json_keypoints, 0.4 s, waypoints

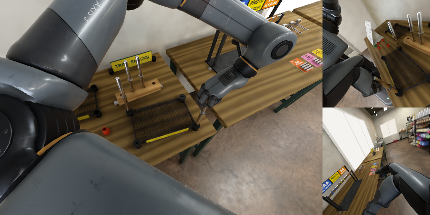R 467 -346 410, 59 61 -53, 72 -70 0, 96, tips 17 -13 122, 29 106 123, 6 107 125, -18 107 121. L 436 25 238, 3 0 -100, 81 -59 2, 19, tips 16 -28 123, 25 -65 125, 6 -64 125, -13 -40 65. Base. Camera 112 31 643, 47 25 -85, 47 -88 0
{"right": {"points": [396.3, -418.5, 473.7, 425.3, -305.3, 409.7, 508.6, -385.9, 409.9], "thumb": [16.8, -12.7, 121.9], "index": [29.1, 106.0, 123.5], "middle": [5.6, 107.0, 124.6], "ring": [-18.0, 106.8, 121.1]}, "left": {"points": [432.7, 24.9, 357.6, 451.8, 13.6, 238.1, 420.0, 36.8, 237.3], "thumb": [15.9, -28.4, 123.3], "index": [25.1, -64.7, 124.5], "middle": [5.6, -63.9, 124.6], "ring": [-13.2, -40.4, 65.2]}, "base": [0.0, 0.0, 0.000]}

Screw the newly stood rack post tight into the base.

{"right": {"points": [395.4, -417.5, 474.2, 424.5, -304.3, 410.1, 507.8, -385.0, 410.4]}, "left": {"points": [431.4, 29.1, 356.2, 453.6, 34.1, 236.9, 416.7, 24.7, 235.7], "thumb": [17.0, -29.3, 124.0], "index": [25.4, -64.7, 124.2], "middle": [5.6, -63.5, 124.8], "ring": [-13.3, -40.4, 65.4]}}
